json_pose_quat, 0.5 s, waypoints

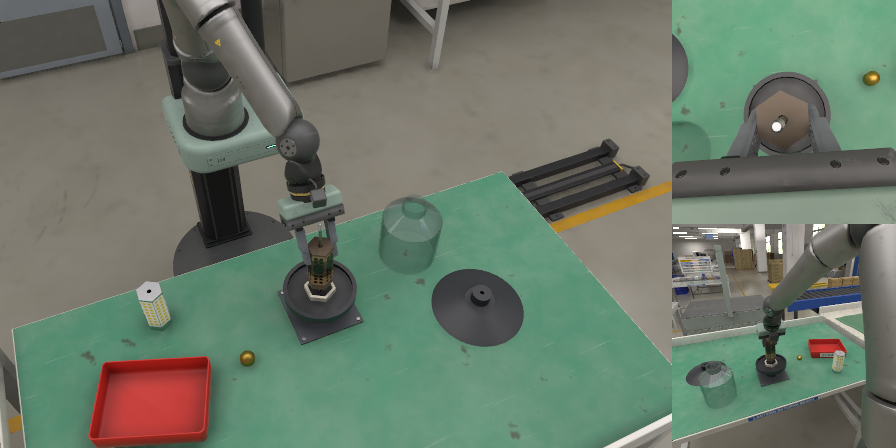R 598 48 183, 46 0 -89, 0 -100 0, 44. Camera 1243 -227 1087, -59 28 -76, 41 91 2
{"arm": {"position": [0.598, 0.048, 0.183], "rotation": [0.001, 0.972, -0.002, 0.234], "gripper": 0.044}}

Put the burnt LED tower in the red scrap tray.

{"arm": {"position": [0.602, 0.035, 0.375], "rotation": [0.003, 0.972, -0.016, 0.234], "gripper": 0.015}}
